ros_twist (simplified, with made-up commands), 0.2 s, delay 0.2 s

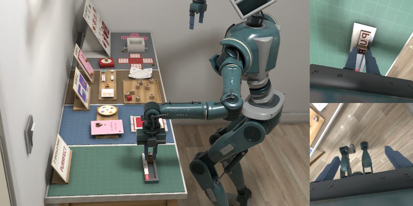R 382 -153 304, 0 0 -100, 0 -100 0, 110. L 173 687 44, -1 0 -100, -81 -58 1, 21. Base. Camera -454 1845 1069, 41 -76 -51, -87 -49 4

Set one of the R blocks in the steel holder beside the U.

right_twist: {linear: {x: 0.000, y: 0.000, z: 0.000}, angular: {x: 0.00, y: 0.00, z: 0.00}}
right_gripper: {position: 0.110}
left_twist: {linear: {x: 0.005, y: 0.001, z: -0.012}, angular: {x: 0.00, y: 0.00, z: 0.00}}
left_gripper: {position: 0.011}
cmd_vel: {linear: {x: 0.000, y: 0.000}, angular: {z: 0.00}}
